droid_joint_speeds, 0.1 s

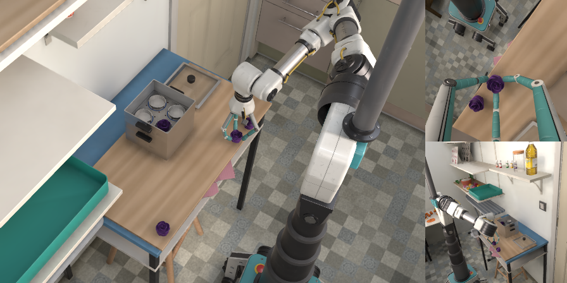R joints 46 73 -85 139 52 -76 75, 327 -277 54, 0 0 -100, 100 -7 0, 39, tips 0 -27 199, 21 12 199, -23 13 199. Torso joints 440. Base. Camera 53 949 1640, 17 -58 -79, -92 -38 8

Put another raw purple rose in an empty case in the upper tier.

[0.46, -0.09, 0.33, 0.05, 0.68, -0.40, -0.58, 0.86, 0.000, 0.000, 0.000, 0.000, 0.000, 0.000, 0.000, 0.000, 0.000, 0.000, 0.000, 0.000, 0.00]
